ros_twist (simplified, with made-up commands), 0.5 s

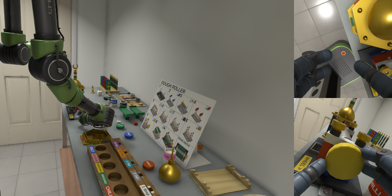R 344 70 75, 27 96 1, 83 -24 51, 43, tips 0 -29 144, 12 31 146, -12 31 146. L 333 409 203, 0 0 -100, 77 -64 0, 28, tips 0 23 145, 12 -22 147, -12 -22 146. Base. Camera -110 -924 456, 65 71 -26, 75 -65 10

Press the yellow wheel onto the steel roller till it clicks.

right_twist: {linear: {x: 0.005, y: 0.014, z: 0.000}, angular: {x: 0.00, y: 0.00, z: 0.00}}
right_gripper: {position: 0.027}
right_thumb: {thumb_x: 0.000, thumb_y: 0.029, thumb_z: -0.020}
right_index: {index_x: 0.000, index_y: -0.025, index_z: -0.014}
right_middle: {middle_x: 0.000, middle_y: -0.024, middle_z: -0.014}
left_twist: {linear: {x: 0.000, y: 0.000, z: 0.000}, angular: {x: 0.00, y: 0.00, z: 0.00}}
left_gripper: {position: 0.029}
left_thumb: {thumb_x: 0.000, thumb_y: 0.000, thumb_z: 0.000}
left_index: {index_x: 0.000, index_y: 0.000, index_z: 0.000}
left_middle: {middle_x: 0.000, middle_y: 0.000, middle_z: 0.000}
cmd_vel: {linear: {x: 0.000, y: 0.000}, angular: {z: 0.000}}
